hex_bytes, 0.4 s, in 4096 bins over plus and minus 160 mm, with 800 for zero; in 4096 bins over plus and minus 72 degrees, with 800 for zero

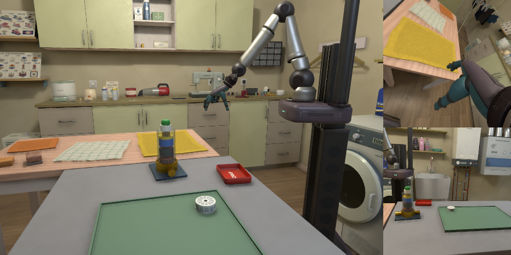R 136 200 1340, 0 100 0, -99 0 10, 96, tips 15 -12 123, 24 105 124, 6 106 125, -10 40 66, -21 39 60. Base. Camera 1187, 0 22 97, 100 0 0

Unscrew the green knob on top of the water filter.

81580E806800800800000800800800800800800800800800800800800800800800A05B9985B
